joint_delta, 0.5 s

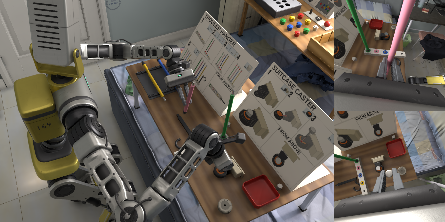R joints 33 80 -11 110 -103 89 26, 444 -433 526, 47 -3 -88, -8 -100 0, 19. L joints 60 16 -54 88 87 -68 141, 467 -94 470, -2 -80 -60, -100 7 -6, 13. Torso joints 337. Base. Camera 30 -881 1455, 26 60 -76, 91 -40 0

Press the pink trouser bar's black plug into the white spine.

R500500500500500500500481 L440375542355544610390487 B500500500
